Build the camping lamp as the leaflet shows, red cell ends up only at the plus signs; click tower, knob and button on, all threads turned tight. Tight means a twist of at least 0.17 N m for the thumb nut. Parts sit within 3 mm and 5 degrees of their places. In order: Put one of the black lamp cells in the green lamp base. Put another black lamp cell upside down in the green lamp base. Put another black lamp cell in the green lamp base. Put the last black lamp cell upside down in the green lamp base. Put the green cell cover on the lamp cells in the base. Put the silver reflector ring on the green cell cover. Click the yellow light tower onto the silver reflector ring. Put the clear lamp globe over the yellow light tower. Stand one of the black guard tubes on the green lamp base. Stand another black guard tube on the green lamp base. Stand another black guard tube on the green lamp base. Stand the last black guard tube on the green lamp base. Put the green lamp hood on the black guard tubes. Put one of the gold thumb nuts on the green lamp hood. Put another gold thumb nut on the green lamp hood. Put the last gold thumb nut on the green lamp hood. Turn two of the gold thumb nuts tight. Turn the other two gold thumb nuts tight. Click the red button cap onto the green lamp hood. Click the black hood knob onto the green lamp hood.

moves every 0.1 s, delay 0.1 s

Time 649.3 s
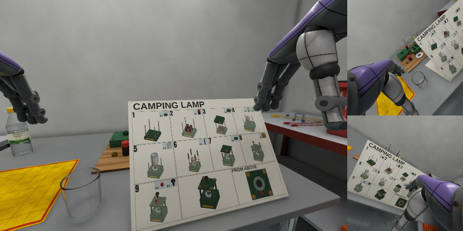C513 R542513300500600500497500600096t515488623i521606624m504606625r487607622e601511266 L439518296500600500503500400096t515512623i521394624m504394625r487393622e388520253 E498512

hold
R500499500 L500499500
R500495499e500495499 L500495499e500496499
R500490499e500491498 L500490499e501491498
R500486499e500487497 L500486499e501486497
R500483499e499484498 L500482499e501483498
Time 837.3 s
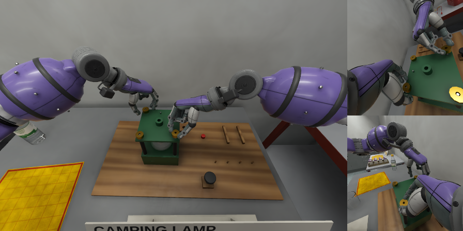C548 R502588310462581456424500565009t516530624i515564625m507545563r490543556e602547276 L474591338500600500417500444042t515481624i524425625m507424626r490460566e400558277 E500547

R499505500
R500506500
R500506500
R500504500
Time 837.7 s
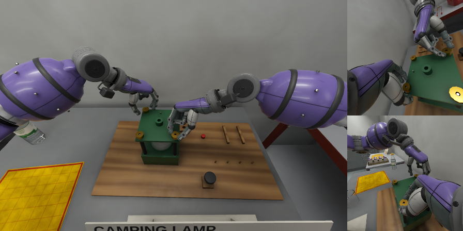C548 R502591310463582456424500564009t516530624i515564625m507545563r490543556e602548277 L474591338500600500417500444042t515481624i524425625m507424626r490460566e400558277 E500547

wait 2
Rt500504499i501497499
Rt499500500i500500501
R500500500t500499500i500501500
Rt500498500i500501500
Rt500498500i500502499
hold
Rt500498500m500500501r500500501
Rm500499505r500498505
Rt499499500i500501501m500498507r500499505
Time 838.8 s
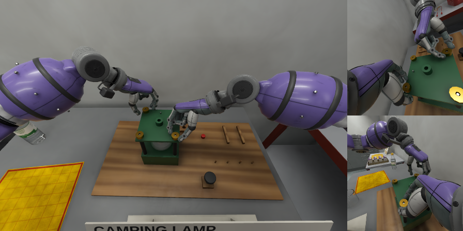C548 R502591310463582456424500564014t516526624i515567625m507544565r490542558e602548276 L474591338500600500417500444042t515481624i524425625m507424626r490460566e400558277 E500547

R500499500t499499500m499499507r500499505
R503491500502500500500m500500503r500499505
R507479499504499498500m500500502r500499504
R520474497509496494500m500500502r500499503
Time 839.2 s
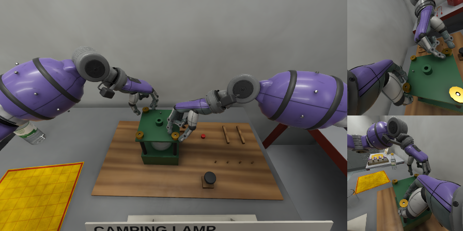C548 R503587310464583458423499564015t515525624i515568626m507543571r490541564e603546276 L474591338500600500417500444042t515481624i524425625m507424626r490460566e400558277 E500547

R539479493517491488500
R552485491524488484500m500500502e529476469
R556487490526487483500m500501502e528478464
R550488491523488485500
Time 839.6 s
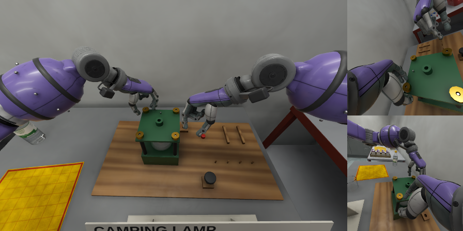C548 R520581308482596478416497554015t515525624i515568626m507543573r490540566e613537265 L474591338500600500417500444042t515481624i524425625m507424626r490460566e400557277 E500547

R540491493518490487500
R526495495512494491500
R512498498
R503500500501499499500
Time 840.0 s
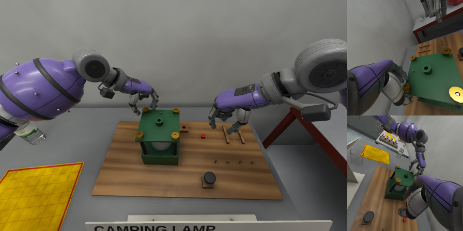C548 R535578306499600500410499544016t515525624i515568626m507544574r490540566e619535255 L474592338500600500417500444042t515481624i524425625m507424626r490460566e400558277 E500547

hold
R500500500
hold
Rt500499500i500502500m500500501
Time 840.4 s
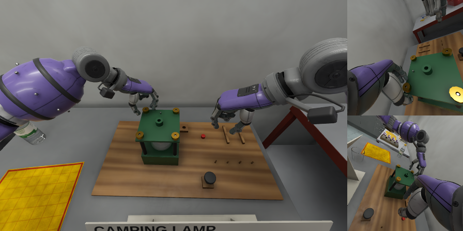C548 R535578306500600500410500543016t515525624i515568626m507544574r490540566e619535255 L474592338500600500417500444042t515481624i524425625m507424626r490460566e400558277 E500547

Rt499491502i500511502m499501511
Rt499478502i501523502m498513534
Rt500469499i505528499m498541546
Rt501472497i505524497m499553537
Ri507515497m502547516
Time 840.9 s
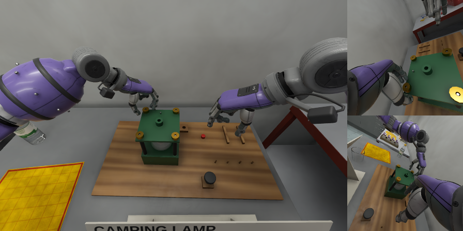C548 R535578306500600500410500543067t515500626i518595627m504569618r490540566e619535255 L474592338500600500417500444042t515481624i524425625m507424626r490460566e400558277 E500547

Rm502526502
Rm502511499
hold
Rm500502500
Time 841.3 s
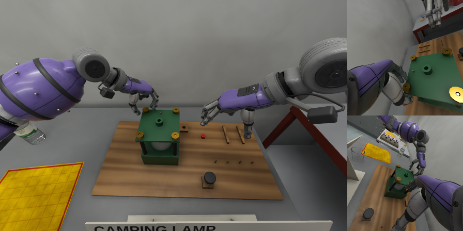C548 R535578306500600500410500543096t515488623i524605624m507606625r490540566e619535255 L474592338500600500417500444042t515481624i524425625m507424626r490460566e400558277 E500547

Rt500510501i500495501m500494500
Rt500516501i500489501m500488500
Rt499515501i500488501m500489500
Rt499512500i500489500m500488500
